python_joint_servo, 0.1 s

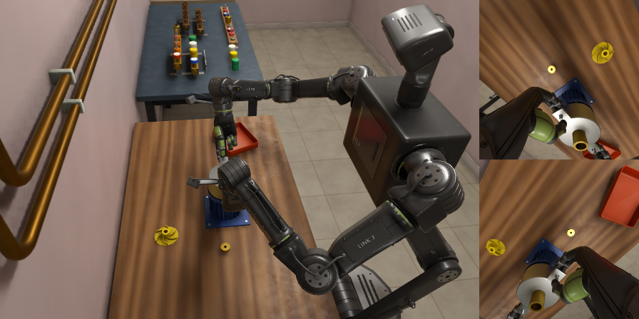R joints 47 47 -34 97 -95 100 -53, 473 -198 960, -2 88 -47, -3 -47 -88, 20, tips 16 36 121, 24 71 125, 6 72 125, -10 40 62, -21 39 56. L joints 53 14 -45 93 68 -100 151, 473 -42 962, -3 -88 -47, 6 -47 88, 21, tips 16 -36 121, 24 -71 126, 6 -72 126, -10 -40 61, -21 -40 55. Torso joints 430. Base. Camera 552 734 1772, -11 -74 -66, -99 13 2
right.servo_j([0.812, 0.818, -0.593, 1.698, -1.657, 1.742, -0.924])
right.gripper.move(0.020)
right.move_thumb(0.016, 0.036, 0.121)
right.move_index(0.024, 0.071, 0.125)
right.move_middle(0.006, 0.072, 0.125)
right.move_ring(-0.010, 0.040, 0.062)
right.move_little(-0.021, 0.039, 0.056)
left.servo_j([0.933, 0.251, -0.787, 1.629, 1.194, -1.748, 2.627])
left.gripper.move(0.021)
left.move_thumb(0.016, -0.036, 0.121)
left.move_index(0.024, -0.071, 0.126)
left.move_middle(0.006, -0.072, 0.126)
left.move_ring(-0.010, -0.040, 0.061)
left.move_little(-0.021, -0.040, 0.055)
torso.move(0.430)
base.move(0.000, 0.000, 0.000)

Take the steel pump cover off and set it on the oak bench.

right.servo_j([0.816, 0.821, -0.591, 1.702, -1.655, 1.745, -0.921])
right.gripper.move(0.005)
right.move_thumb(0.016, 0.036, 0.122)
right.move_index(0.023, 0.063, 0.124)
right.move_middle(0.006, 0.064, 0.123)
right.move_ring(-0.010, 0.040, 0.059)
right.move_little(-0.021, 0.039, 0.054)
left.servo_j([0.937, 0.252, -0.785, 1.634, 1.197, -1.752, 2.631])
left.gripper.move(0.006)
left.move_index(0.023, -0.062, 0.124)
left.move_middle(0.006, -0.064, 0.123)
left.move_ring(-0.010, -0.040, 0.058)
left.move_little(-0.021, -0.040, 0.053)
